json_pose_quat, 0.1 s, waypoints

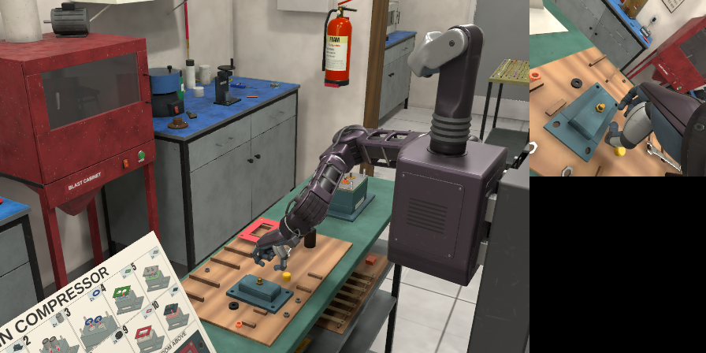R 424 13 75, -1 0 -100, 99 15 -1, 14, tips 14 21 91, 15 58 91, 5 36 62, -8 34 55, -18 33 50. Base. Camera -192 895 775, 54 -75 -39, -81 -58 0
{"arm": {"position": [0.424, 0.013, 0.075], "rotation": [0.002, -0.651, -0.759, 0.004], "gripper": 0.014, "thumb": [0.014, 0.021, 0.091], "index": [0.015, 0.058, 0.091], "middle": [0.005, 0.036, 0.062], "ring": [-0.008, 0.034, 0.055], "little": [-0.018, 0.033, 0.050]}, "base": [0.000, 0.000, 0.000]}

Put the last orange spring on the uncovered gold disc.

{"arm": {"position": [0.418, 0.049, 0.070], "rotation": [0.004, -0.658, -0.753, 0.004], "middle": [0.005, 0.037, 0.062], "ring": [-0.008, 0.033, 0.055], "little": [-0.018, 0.033, 0.049]}, "base": [0.000, -0.001, 0.000]}
